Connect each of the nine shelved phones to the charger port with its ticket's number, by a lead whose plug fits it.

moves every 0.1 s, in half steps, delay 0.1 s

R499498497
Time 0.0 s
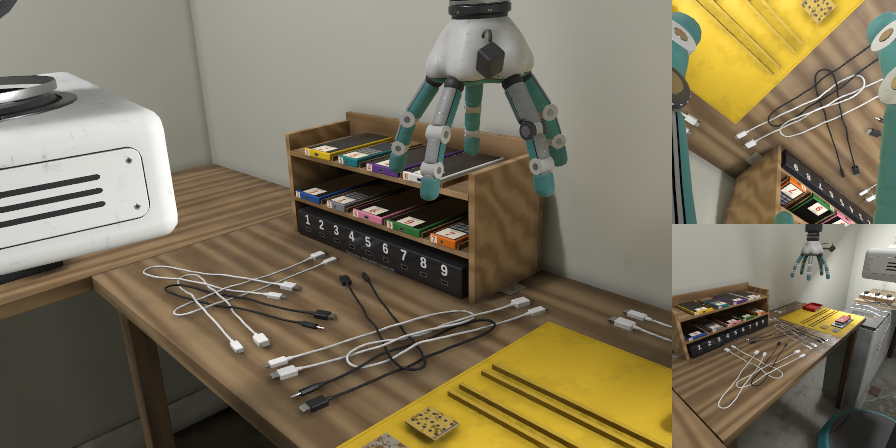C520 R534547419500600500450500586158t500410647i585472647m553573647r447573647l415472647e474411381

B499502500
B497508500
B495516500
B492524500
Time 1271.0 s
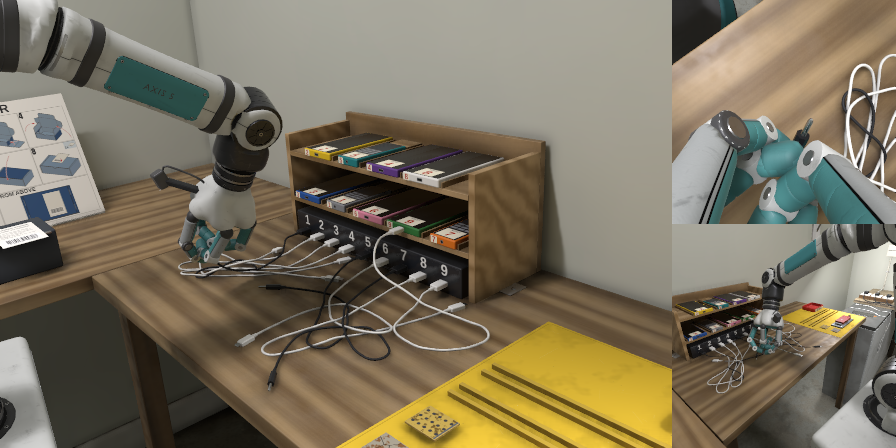C520 R442597488459589520573519566007t500496635i479507590m510514632r514503615l510492616e392501420

R504494505503526499500
R506492510503530499500
R508492511500534500500
R506494510500536500500
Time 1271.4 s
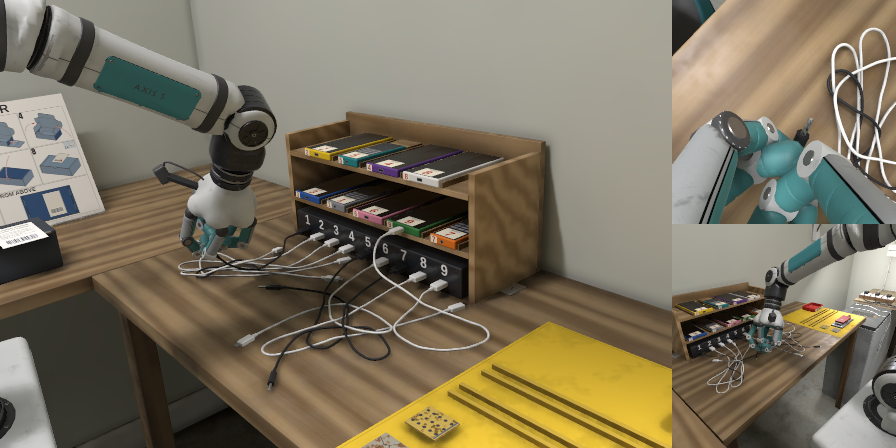C520 R444595491465589529587519546007t500497635i479507590m510514632r514503615l510492616e389500418

R506492510500534500500
R508490511500534500500
R508494511500534500500
R506494510501534498500
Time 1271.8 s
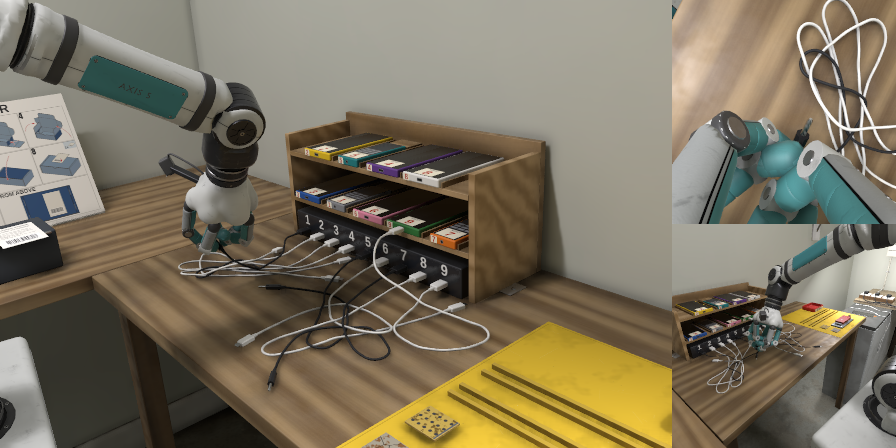C520 R445594494474589537596519522007t500497635i479507590m510514632r514503615l510492615e386499415

R506492510501534498500
R506492510502536501500
R508492511502536501500
R508492511500534500500
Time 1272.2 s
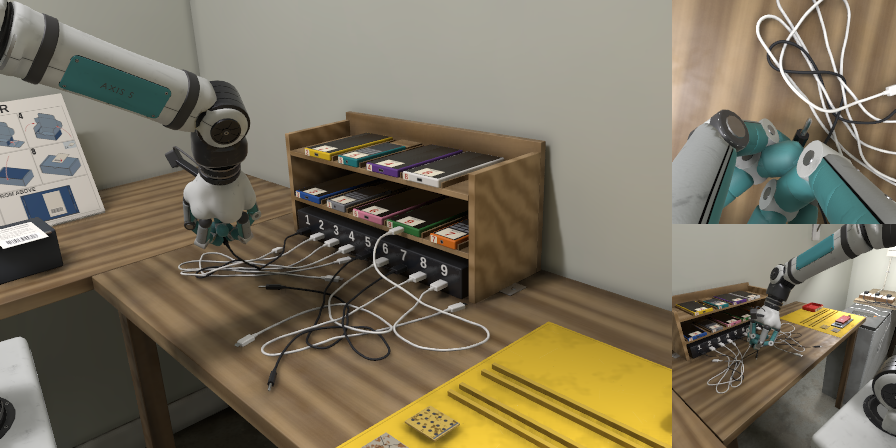C520 R447593497484589544598519495007t500497636i479507590m510514632r514503615l510492615e382499412

R507492513500534500500
R507492513501534498500
R508494511501534498500
R508492511500534500500
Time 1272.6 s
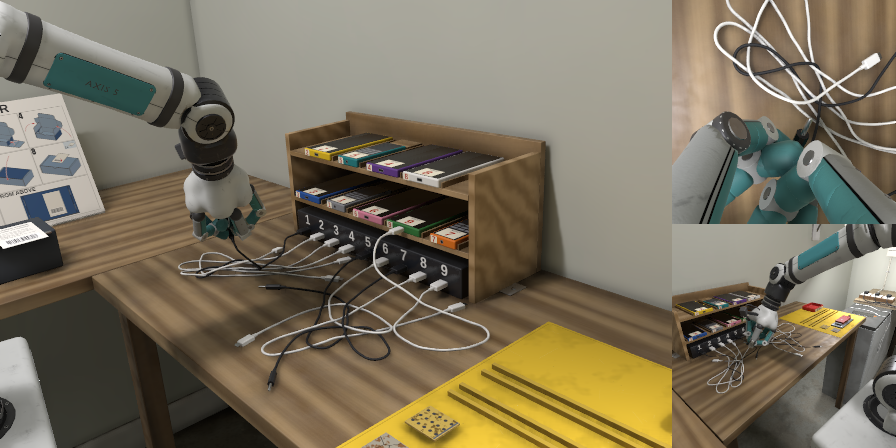C520 R449592500495589546594519473007t500497636i479507590m510514632r514503615l510492616e379499411

R511494513500534500500
R515494518501534498500t500506496
R525496521501536498500
R534496526500536500500
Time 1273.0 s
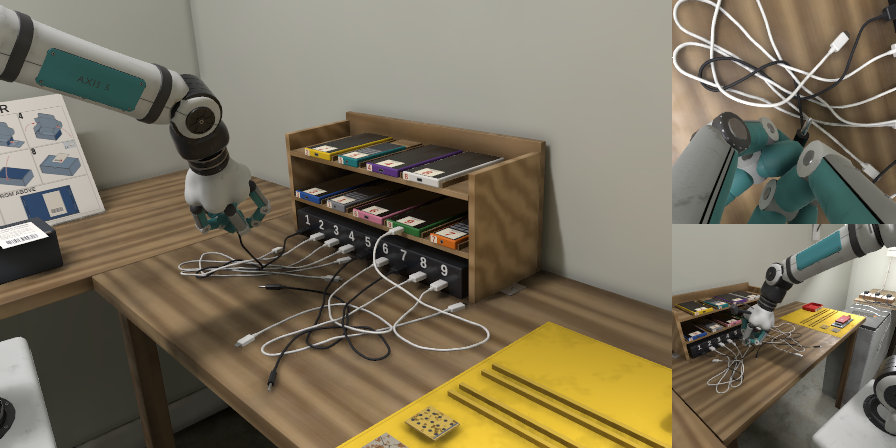C520 R452591503508589545584519449007t500497636i479507590m510514632r514503615l510492616e378499409

R538498526500534500500
R540498527499534497500
R539498529499534497500
R539496529501534498500
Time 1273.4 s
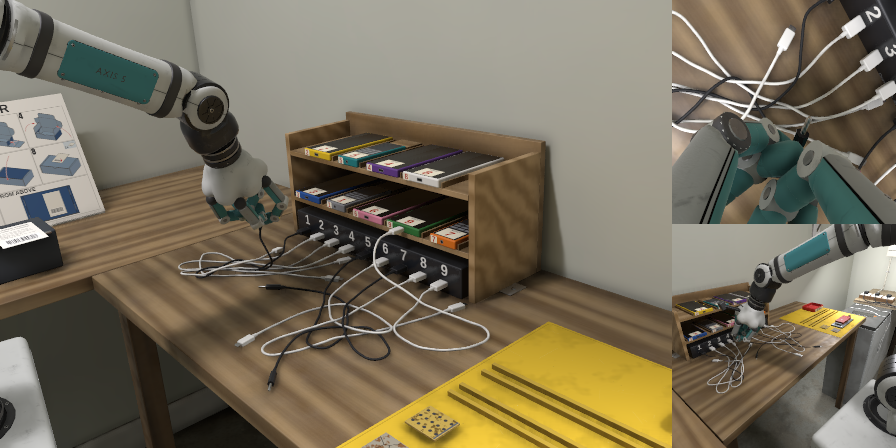C520 R462590511521589540566517427007t500497636i479507590m510514632r514503615l510492616e384499416

R538496526501536498500
R538496526499536497500
R539498529499536497500
R539498529500534500500
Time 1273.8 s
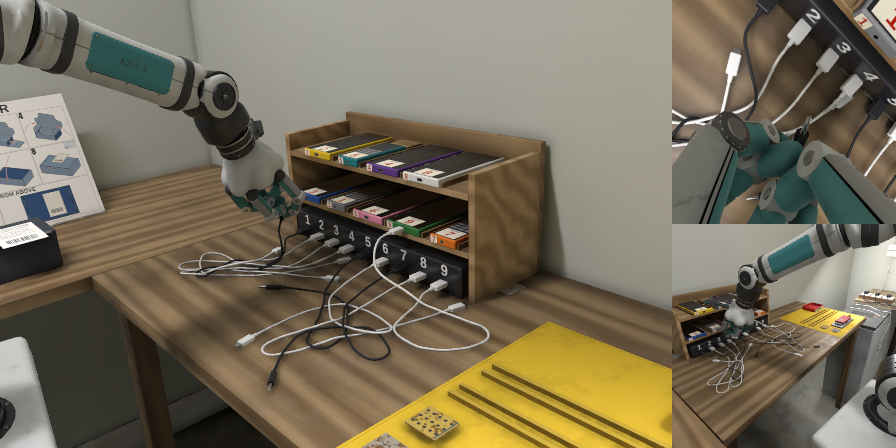C520 R470590516531589534547516413007t500497636i479507590m510514632r514503615l510492615e388500421

R538500526500528500500
R536506525501522498500
R535512524501514498500
R531516522
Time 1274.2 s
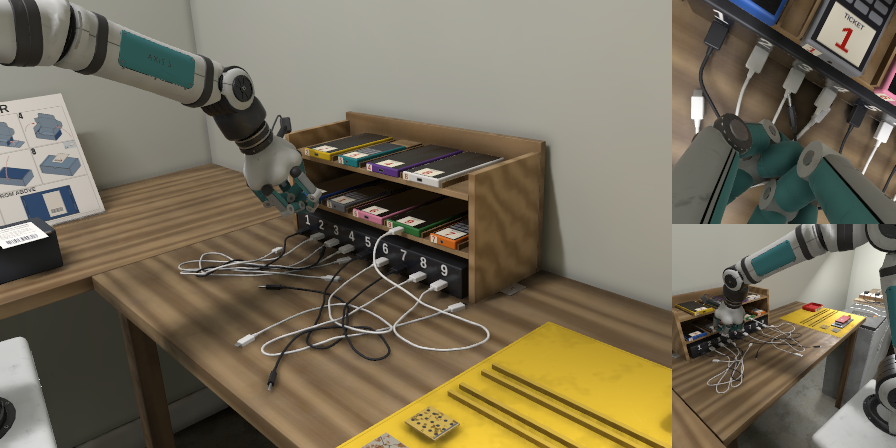C520 R478591523537589527529516406004t500499635i479507590m509512631r514503615l510492615e394503429

R524514518500500500500
R518510512
hold
R501500498
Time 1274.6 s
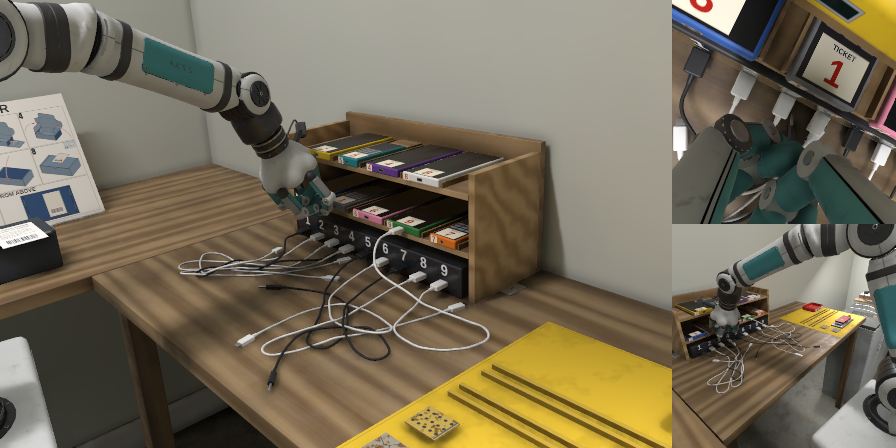C520 R484595527537589526528516405004t500499635i479507590m509512631r514503615l510492615e399505435

Rr499494495
hold
hold
hold
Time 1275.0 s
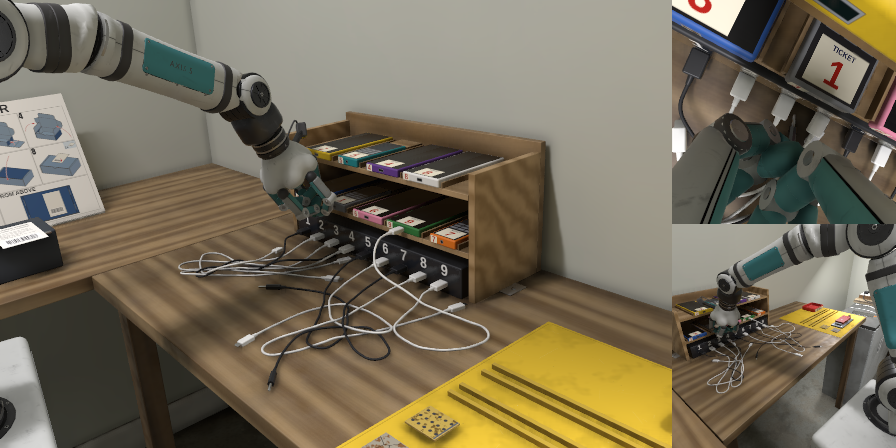C520 R484595527537589526528516405004t500499635i479507590m509512631r514503615l510492615e399505435

hold
hold
hold
hold
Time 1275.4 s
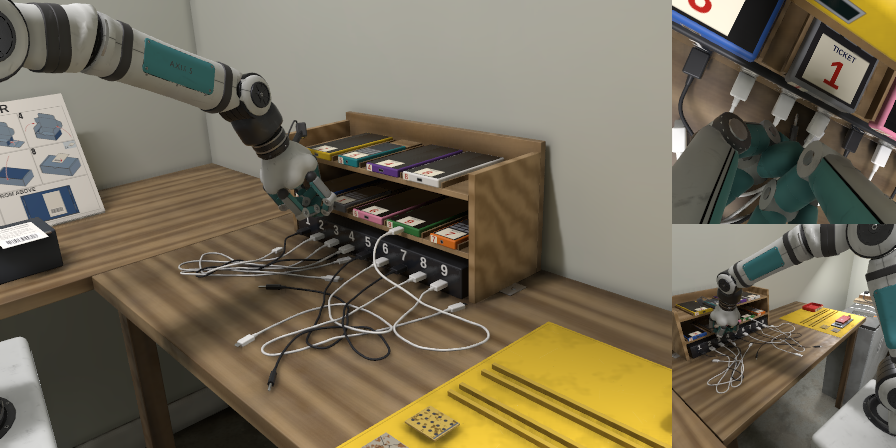C520 R484595527537589526528516405004t500498635i479507590m509512631r514503615l510492615e399505435

hold
hold
hold
hold
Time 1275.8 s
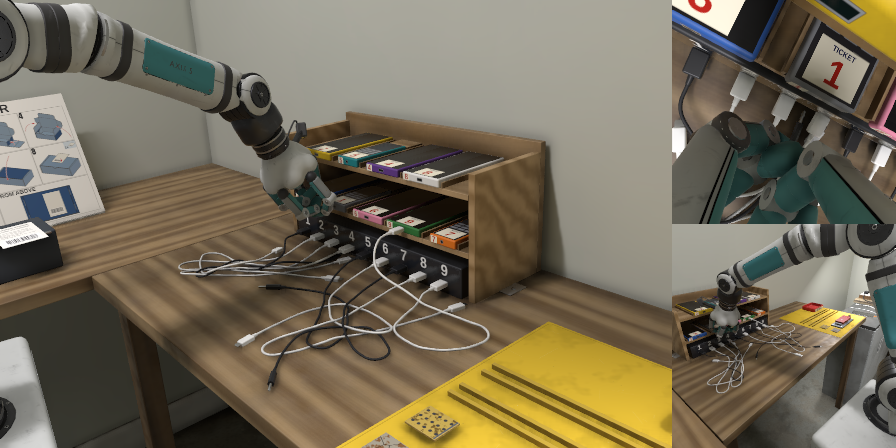C520 R484595527537589526528516405004t500498635i479507590m509512631r514503615l510492615e399505435

hold
hold
hold
hold
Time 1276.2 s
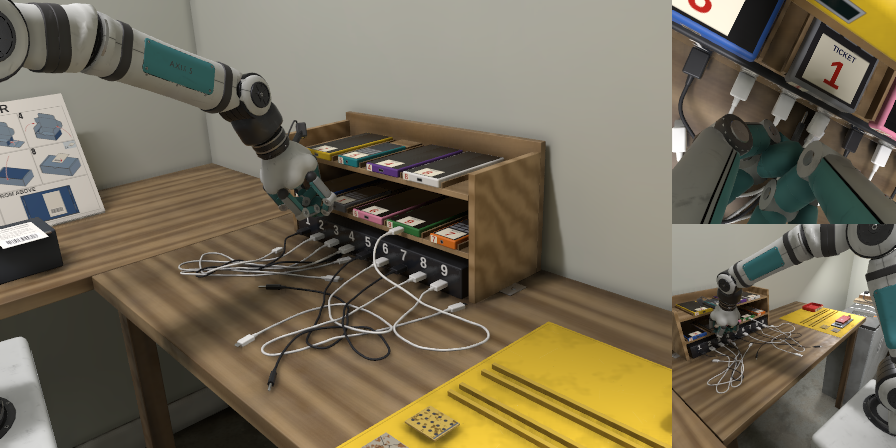C520 R484595527537589526528516405004t500499635i479507590m509512631r514503615l510492615e399505435

hold
hold
hold
hold
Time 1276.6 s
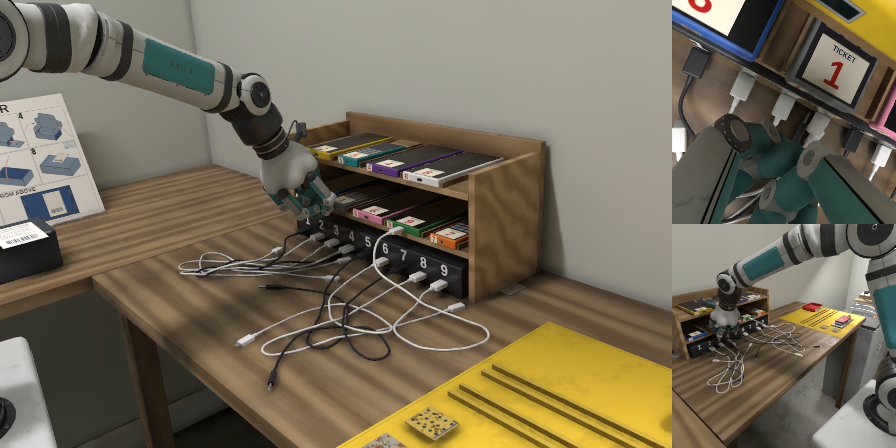C520 R484595527537589526528516405004t500499635i479507590m509512631r514503615l510492615e399505435

hold
hold
hold
hold
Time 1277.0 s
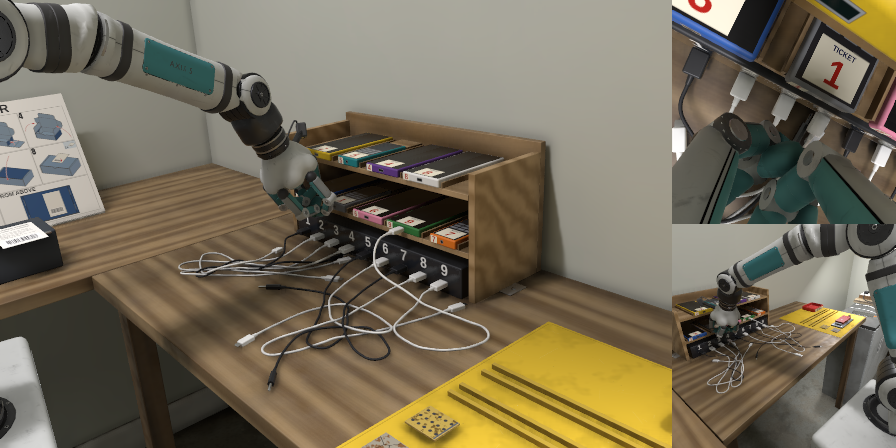C520 R484595527537589526528516405004t500499635i479507590m509512631r514503615l510492615e399505435

hold
hold
hold
hold
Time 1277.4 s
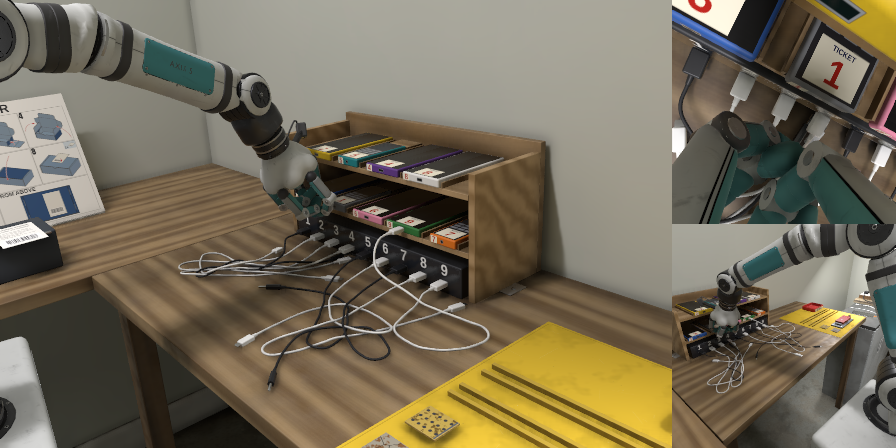C520 R484595527537589526528516405005t500498636i479507590m509512631r514503615l510492615e399505435

hold
hold
hold
hold
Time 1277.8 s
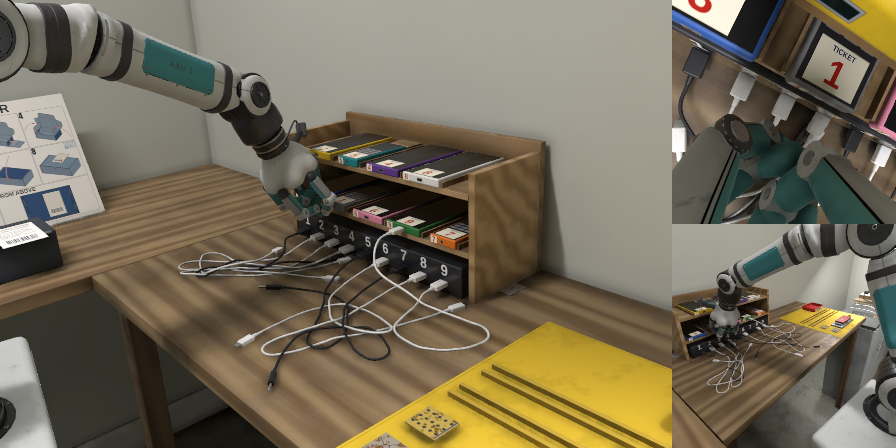C520 R484595527537589526528516405004t500499634i479507590m509512631r514503615l510492615e399505435

hold
hold
hold
hold
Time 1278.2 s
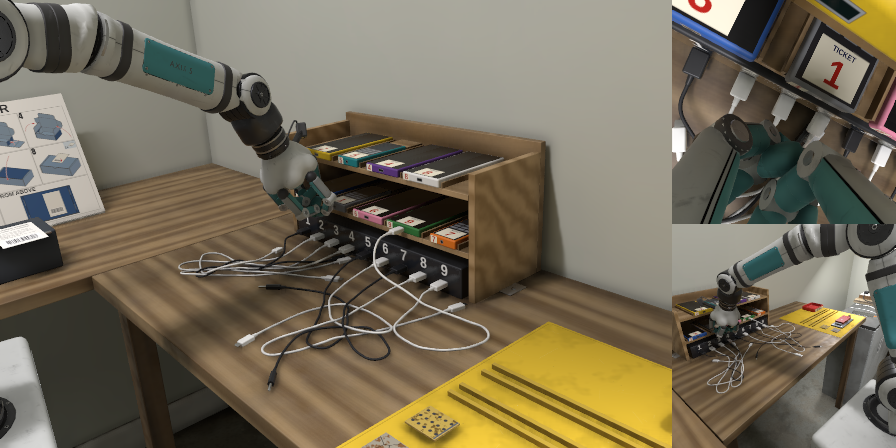C520 R484595527537589526528516405004t500499635i479507590m509512631r514503615l510492615e399505435

hold
hold
hold
hold
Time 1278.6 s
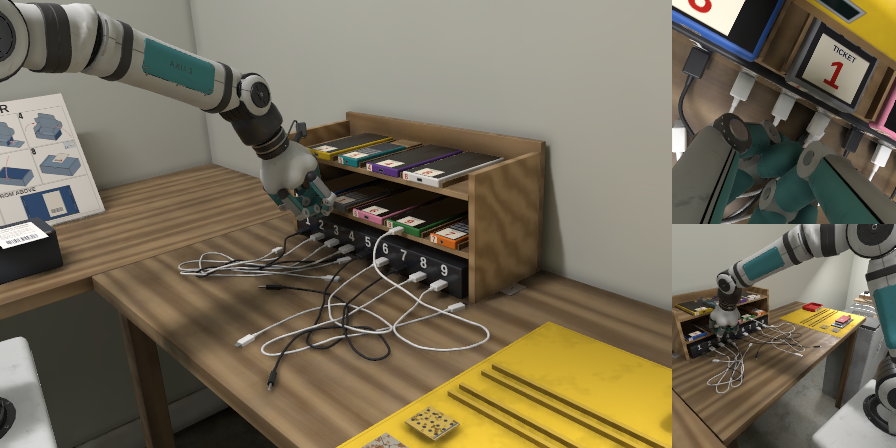C520 R484595527537589526528516405004t500499635i479507590m509512631r514503615l510492615e399505435

hold
hold
hold
Rt500500503m498498500
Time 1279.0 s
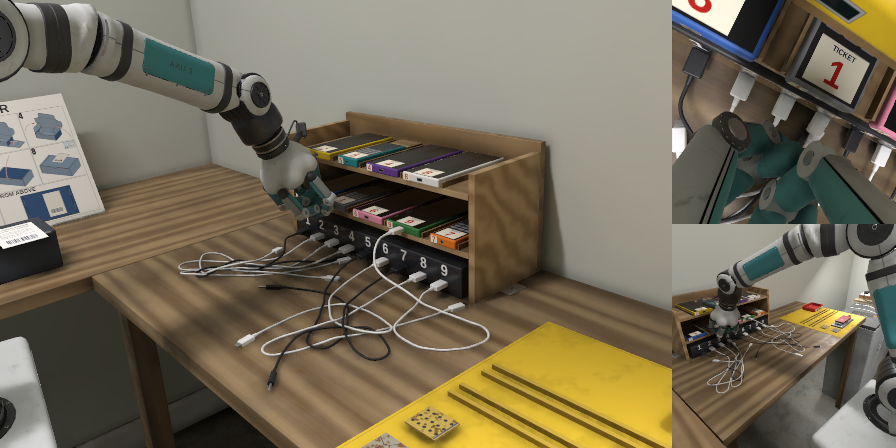C520 R484595527537589526528516405005t500498636i479507590m509512631r514503615l510492615e399505435

Rt500495501m503505503
Rt500495501m503505503
Rt500495501m503505503
Rt500495501m504505503
Rt500495501m504505503
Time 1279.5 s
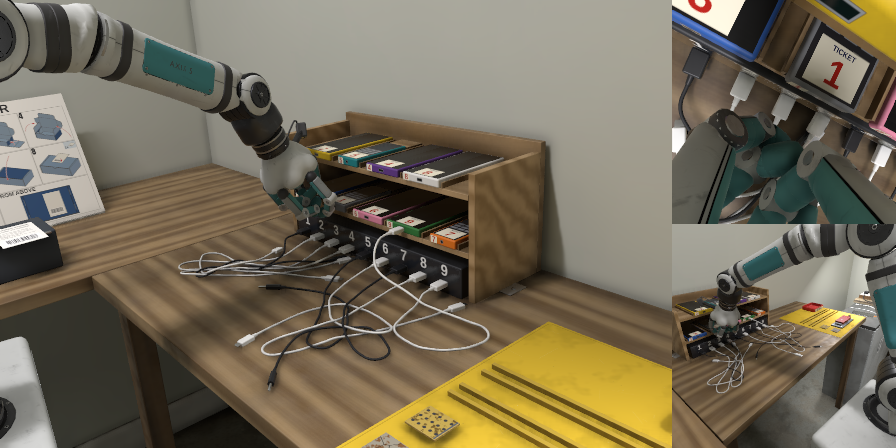C520 R484595527537589526528516405012t500492638i479507590m512517634r514503615l510492616e399505435

Rt500495501m503504503
Rt500495501
Rt500495501m501502502
Rt500495501m501502502
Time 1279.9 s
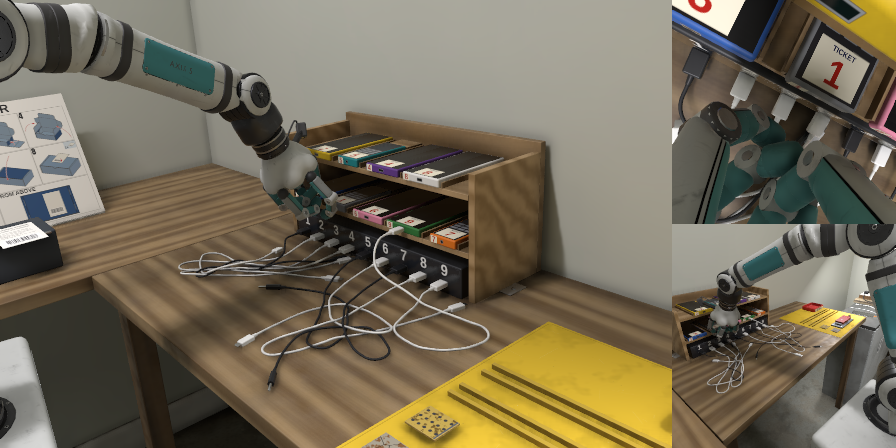C520 R484595527537589526528516405019t500487639i479507590m515521637r514503615l510492616e399505435

Rt500495501m501502502
Rt500495501m501502502
R497498496t500486501m504505505r497485485l506514483
R490502490t500483500m504505505
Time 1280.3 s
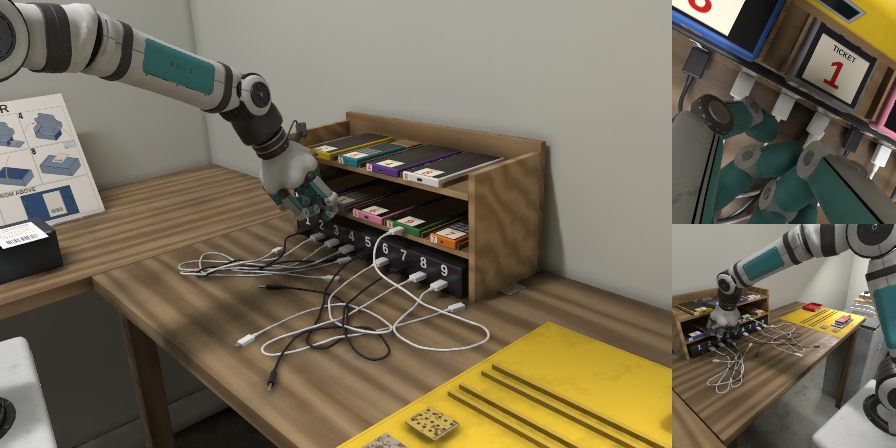C520 R484595527537589526528516405026t500479640i479507590m516523640r514503615l510492616e399505435

R481506480t500483500m504505505
R478512469500492496500t500491499i501499503m503504503
R479520459499484493500t500496499
R489526450500476491500m501501501
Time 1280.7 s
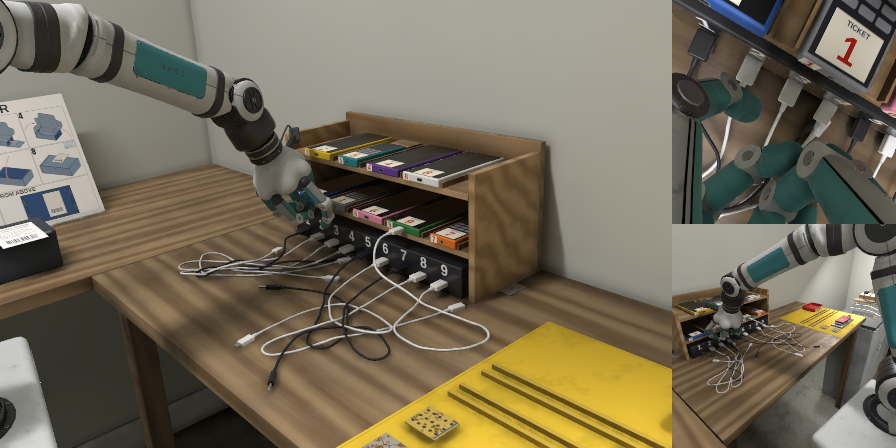C520 R480597522538588528533515407043t500462640i479507590m521529646r513503615l510492615e395503430

R498528451501472489500
R502522460503476490500
R502514471502482492500
R501506482500490496500
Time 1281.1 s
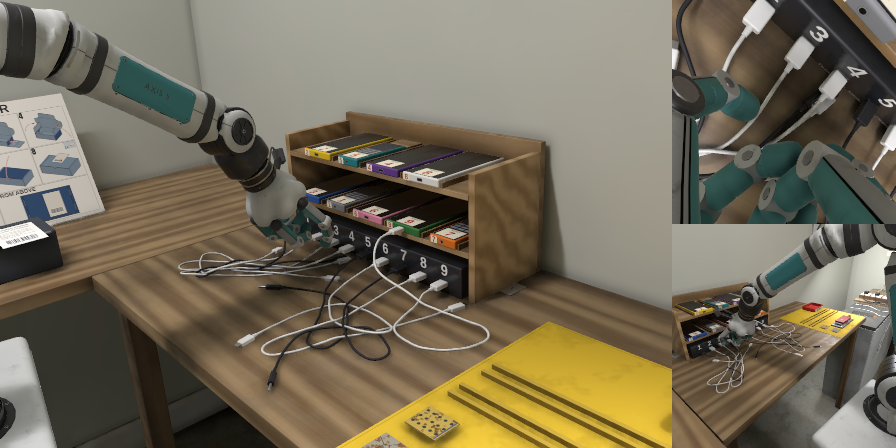C520 R479603513539585536550514415044t500461640i479507590m521530646r513503615l510492615e393501425

hold
hold
hold
Rt500502500m494492501
Rt500522499
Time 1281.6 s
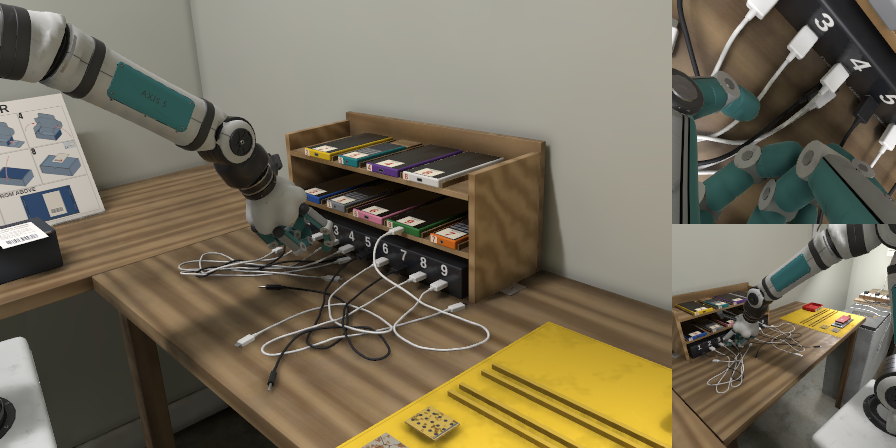C520 R479603512538585537553513416043t500461640i479507590m521530647r513503615l510492615e393501425

Rt500522500m493491501
Rt500516500m494491499
Rt500504502
Rt500499503
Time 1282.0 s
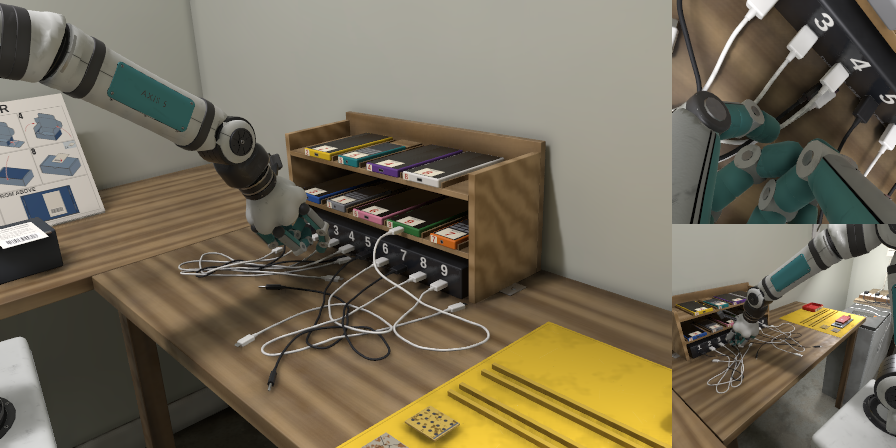C520 R479603512538585537553513416021t500482640i479507590m514519647r513503615l510492615e393501425

Rt500498503
Rt500498502
Rt500498502
Rt500497502
hold
Rt500498501
Rt500499501
R499500497
Re508488507
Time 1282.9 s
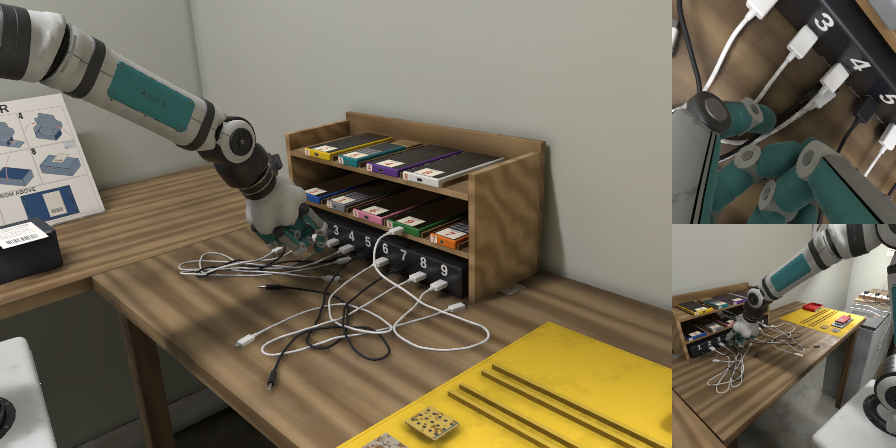C520 R479603512538585537553513416022t500477646i479507590m512516647r513503615l510492615e393501425

Re510476510
Re513472514
Re513474514
Re512476511
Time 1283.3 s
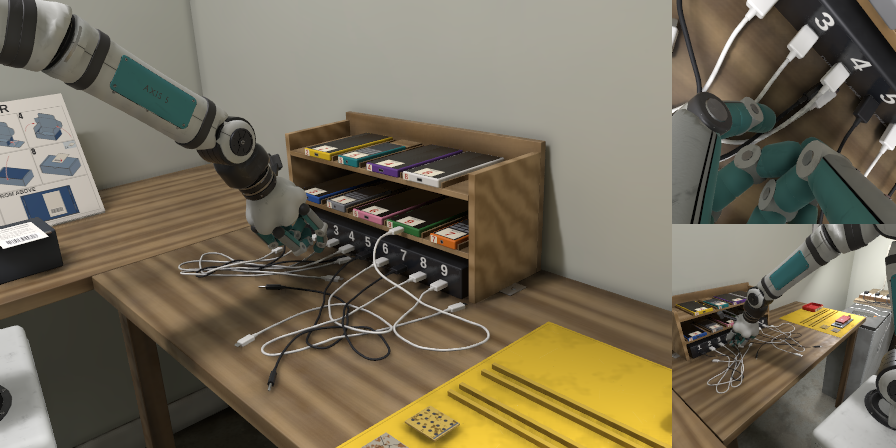C520 R479604512538585537553513416022t500477646i479507590m512516647r513503615l510492615e394497426

R499496497e509480509
Re506488506
hold
hold
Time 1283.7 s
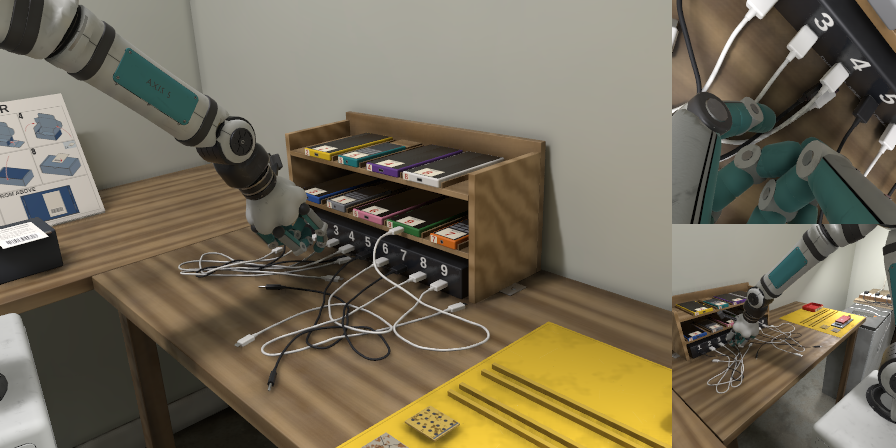C520 R479603512538585537553513416022t500477646i479507590m512516647r513503615l510492615e396493428

hold
hold
R499496497506502501500
R498496495510504503500
R499496493514506503500
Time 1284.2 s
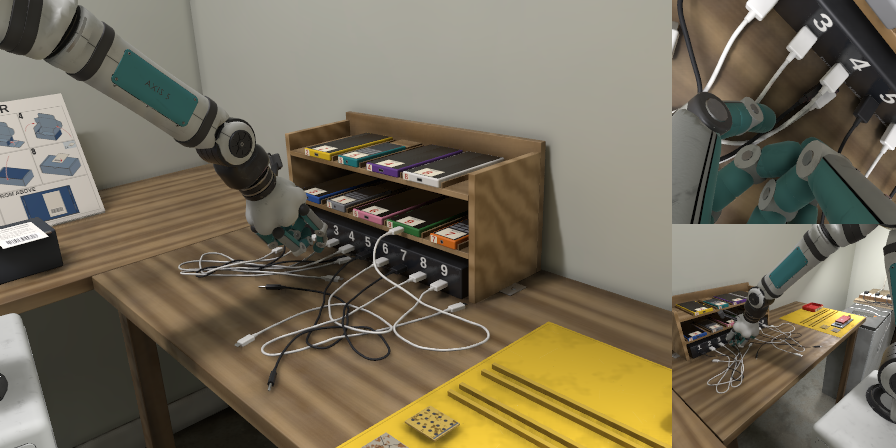C520 R479603511538584539551516416022t500477646i479507590m512516647r513503615l510492615e396493428

R498496495517508503500
R498496492516512500500
R497494489514512499500
R497494489514512499500
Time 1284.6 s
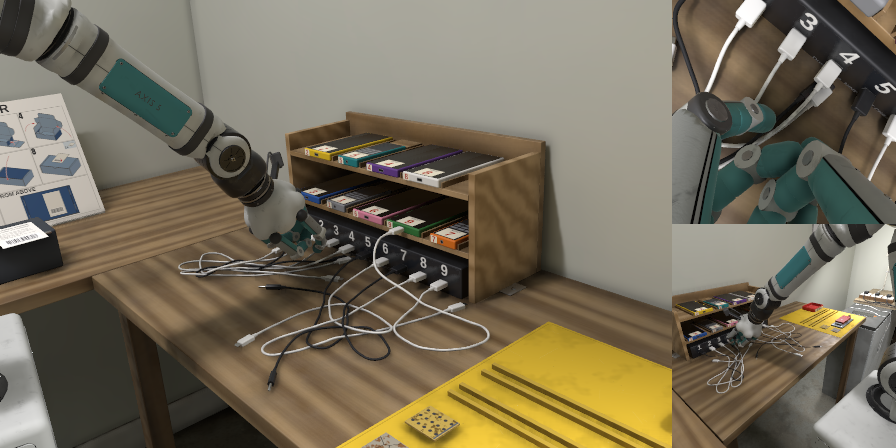C520 R479603511540580545545526415022t500477646i479507590m512516647r513503615l510492615e395492426

R496494491513512498500
R496496491511512497500
R497494489511512497500
R497494489511514497500
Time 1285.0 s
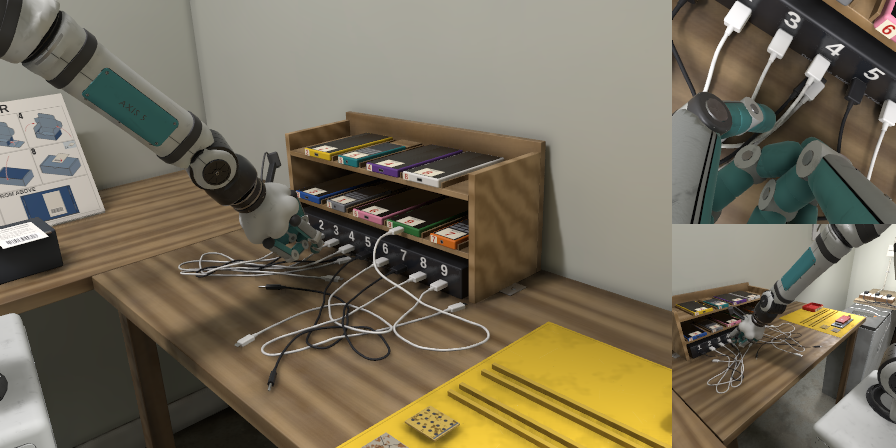C520 R479602509547574549537534413022t500477646i479507590m512516647r513503615l510492615e392491423

R497496489511514497500
R496494491512512495500
R496494491512510495500
R497496489511510497500
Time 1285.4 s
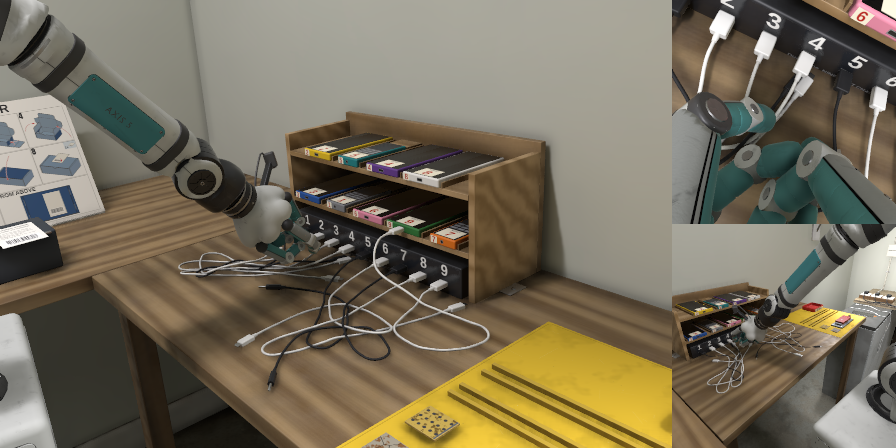C520 R478601507553569549530539413022t500477646i479507590m512516647r513503615l510492615e391491422

R497498489511512497500
R499496490511512497500
R499496490509512496500
R498494492506512494500
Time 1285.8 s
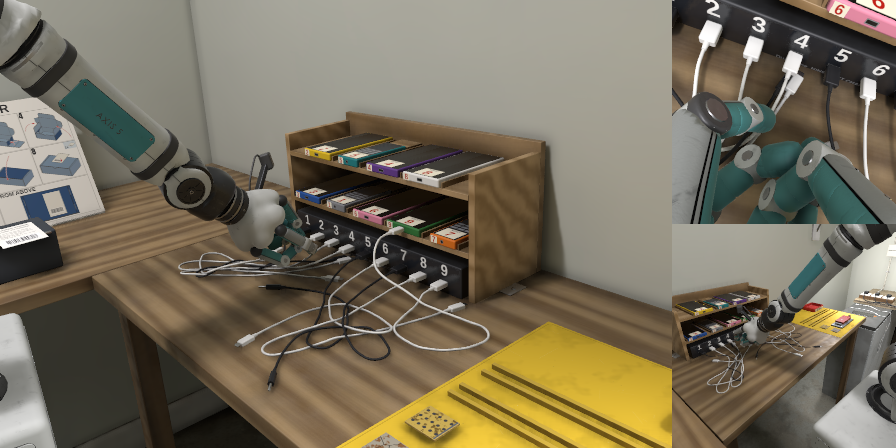C520 R478600505560563550522546414022t500477646i479507590m512516647r513503615l510492615e389490421

R496494491503514495500
R496494491503514495500
R498494492500514496500
R498496492497516496500
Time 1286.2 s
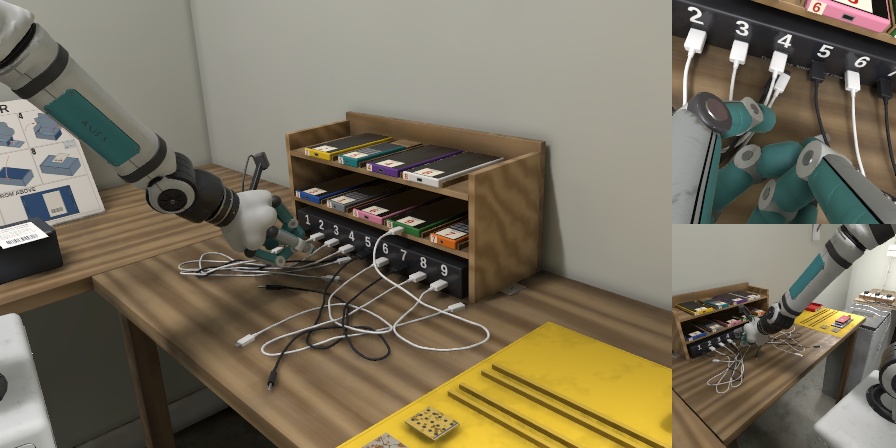C520 R477599504566560545516547413022t500477646i479507590m512516647r513503615l510492615e388490421

R499496490496516495500
R498494492496516495500
R498494492494518499500
R498496492493518501500
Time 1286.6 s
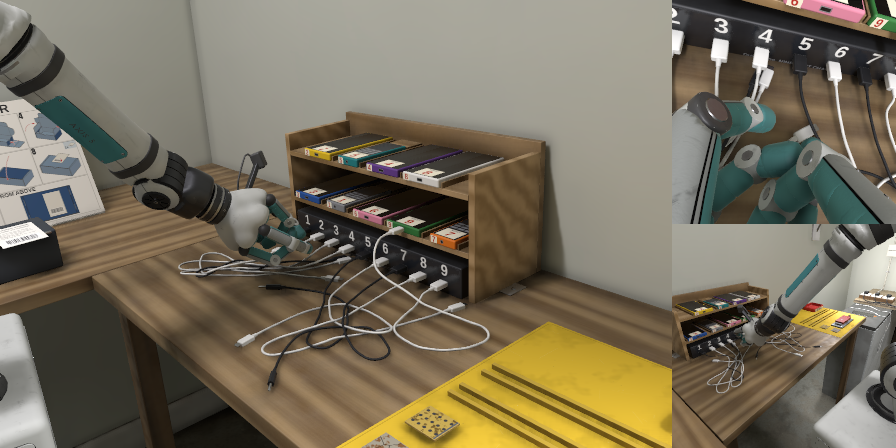C520 R477598502573559534507544410022t500477646i479507590m512516647r513503615l510492615e388490422

R496496491495518502500
R498494492494518503500
R498494492493518505500
R498496492491520509500
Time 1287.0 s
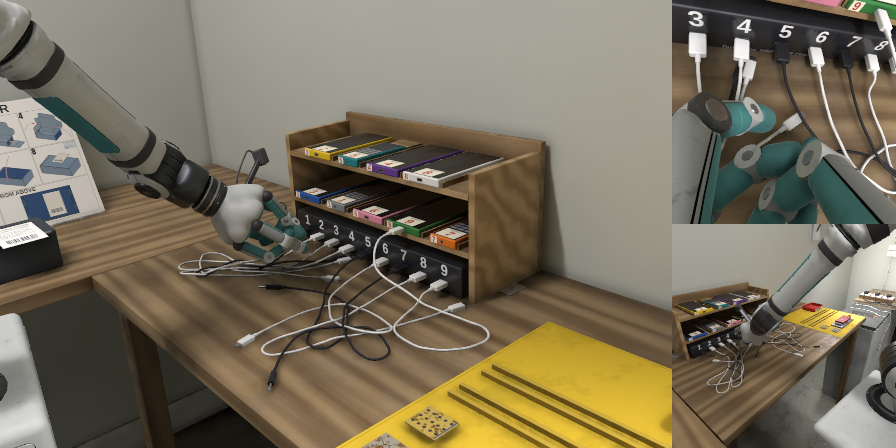C520 R477598501576562521493539408022t500477646i479507590m512516647r513503615l510492615e388491424

R499494493491520511500
R499494493493520512500
R499494490494520515500
R499494490495520518500
